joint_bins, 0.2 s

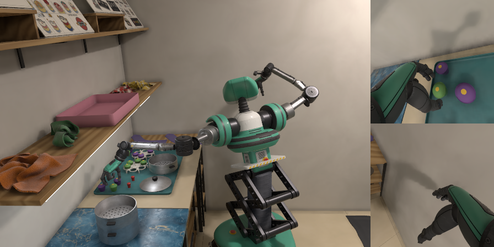R joints 46 110 19 117 111 -87 32, 418 -325 344, 1 0 -100, 100 0 1, 96, tips 15 -12 123, 21 106 124, 4 106 125, -13 107 122, -28 104 102. L joints 104 122 -87 74 66 -63 50, 181 853 65, 0 0 -100, 2 -100 0, 57, tips 15 -11 124, 24 -83 125, 6 -83 125, -10 -40 66, -22 -39 59. Torso joints 104. Base. Camera -1439 1052 885, 88 -36 -31, -41 -91 -8

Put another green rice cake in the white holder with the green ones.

128 128 128 128 128 128 128 255 128 128 128 128 128 128 128 128 128 128 128 128 128 128 128 129 128 124 128 128 131 130 151 128 128 128 128 128 128 128 128 128 128 128 128 128 128 128 128 128 128 128
